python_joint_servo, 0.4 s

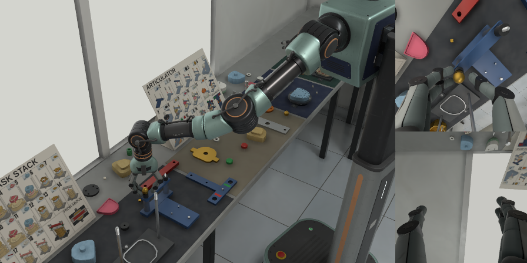R joints -30 9 138 0 -32 -89, 474 -244 1134, 97 4 -25, -7 99 -12, 126, tips 0 -75 146, 12 74 147, -12 74 147. L joints 8 58 47 60 -75 15, 351 709 920, 0 -1 -100, -63 -78 0, 27, tips 0 23 146, 12 -21 147, -12 -21 147. Torso joints 867. Base. Camera -611 1382 2019, 58 -56 -59, -69 -73 0
right.servo_j([-0.522, 0.152, 2.401, -0.007, -0.553, -1.553])
right.gripper.move(0.126)
right.move_thumb(0.000, -0.075, 0.146)
right.move_index(0.012, 0.074, 0.147)
right.move_middle(-0.012, 0.074, 0.147)
left.servo_j([0.136, 1.008, 0.825, 1.055, -1.310, 0.256])
left.gripper.move(0.027)
left.move_thumb(0.000, 0.023, 0.146)
left.move_index(0.012, -0.021, 0.147)
left.move_middle(-0.012, -0.021, 0.147)
torso.move(0.867)
base.move(0.000, 0.000, 0.000)

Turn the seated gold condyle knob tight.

left.servo_j([0.145, 1.004, 0.823, 1.043, -1.314, 1.149])
left.move_thumb(0.000, 0.023, 0.145)
left.move_index(0.012, -0.021, 0.146)
